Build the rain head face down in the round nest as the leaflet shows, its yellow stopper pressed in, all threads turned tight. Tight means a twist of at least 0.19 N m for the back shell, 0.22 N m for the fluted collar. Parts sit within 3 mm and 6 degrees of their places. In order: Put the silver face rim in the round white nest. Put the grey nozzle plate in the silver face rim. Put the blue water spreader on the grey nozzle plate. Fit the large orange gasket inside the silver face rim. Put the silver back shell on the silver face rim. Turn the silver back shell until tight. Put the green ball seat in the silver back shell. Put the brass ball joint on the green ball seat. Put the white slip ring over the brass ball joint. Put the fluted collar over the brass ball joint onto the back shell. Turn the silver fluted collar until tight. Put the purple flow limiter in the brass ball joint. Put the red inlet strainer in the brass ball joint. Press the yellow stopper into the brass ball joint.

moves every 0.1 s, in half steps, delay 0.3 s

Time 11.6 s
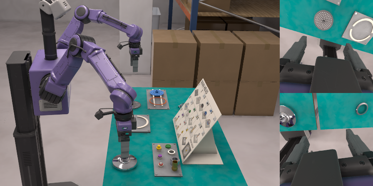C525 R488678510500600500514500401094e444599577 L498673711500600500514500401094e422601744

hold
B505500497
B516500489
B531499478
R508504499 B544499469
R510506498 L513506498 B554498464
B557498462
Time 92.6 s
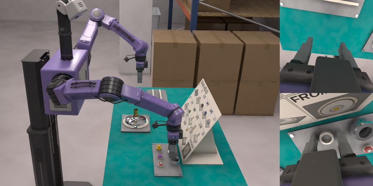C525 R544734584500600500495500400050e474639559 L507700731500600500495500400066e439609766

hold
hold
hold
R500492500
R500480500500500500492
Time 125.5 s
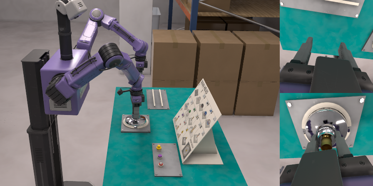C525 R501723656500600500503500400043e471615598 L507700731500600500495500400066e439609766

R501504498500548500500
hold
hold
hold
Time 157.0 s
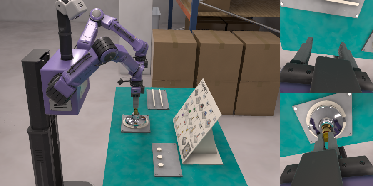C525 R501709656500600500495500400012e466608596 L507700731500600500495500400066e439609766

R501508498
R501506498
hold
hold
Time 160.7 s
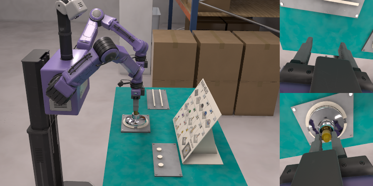C525 R501712656500600500495500400033e466609597 L507700731500600500495500400066e439609766

R500480500500500500540e498496487
R500458494500500500540
R504438471500500500532
R507434440
R512442407
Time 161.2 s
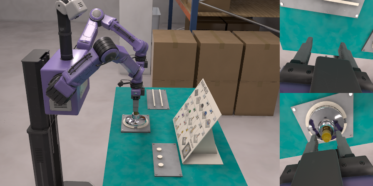C525 R501712656500600500495500400062e466609597 L507700731500600500495500400066e439609766

R516460381e468484397
R517476366e469494390
R517488359e468502387
R519496354e464508392
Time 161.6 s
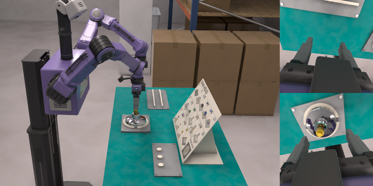C525 R502702649500600500495500400094e462605588 L507700732500600500495500400066e439609766

R519500357e462514398
R517502366
R516504381
R511506409
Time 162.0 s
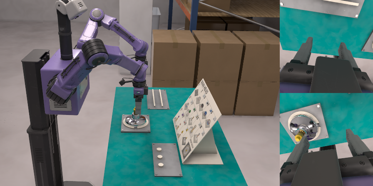C525 R504699628500600500495500400094e457604571 L507700731500600500495500400066e440609766

R507508437
R503506466
R503504484
hold
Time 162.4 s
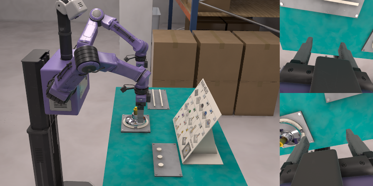C525 R506699608500600501495501400094e451607558 L507700731500600500495500400066e439609766

hold
hold
hold
hold
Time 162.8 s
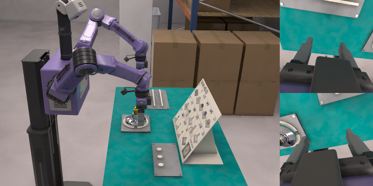C525 R507700604500600500495500400094e449608555 L507700731500600500495500400066e439609766

hold
hold
hold
hold
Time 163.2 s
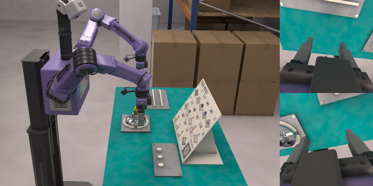C525 R507700604500600500495500400094e449608555 L507700731500600500495500400066e439609766

hold
hold
hold
hold
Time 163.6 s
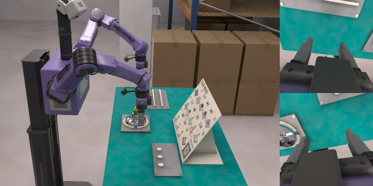C525 R507700604500600500495500400094e450608555 L507700731500600500495500400066e439609766

done
